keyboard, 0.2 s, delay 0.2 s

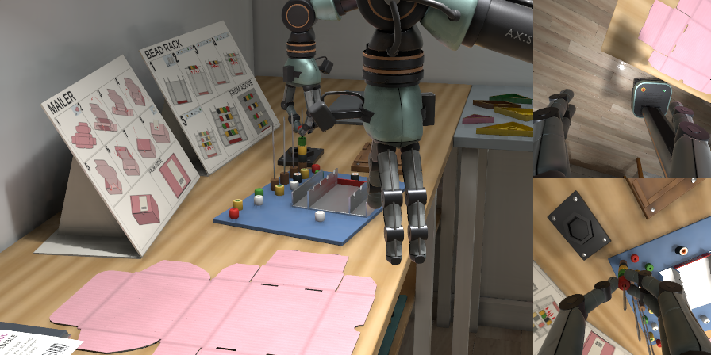R 62 491 1791, 0 100 0, 67 0 -74, 7, tips 0 -12 145, 12 11 146, -12 13 146. L 120 337 857, 0 100 0, -8 0 100, 126, tips 0 75 145, 12 -74 147, -12 -74 147. Base. Camera 599, -1 32 95, 100 2 0

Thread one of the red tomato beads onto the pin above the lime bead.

R> z13 thumb 0 -5 0 index 0 4 0 middle 0 5 0
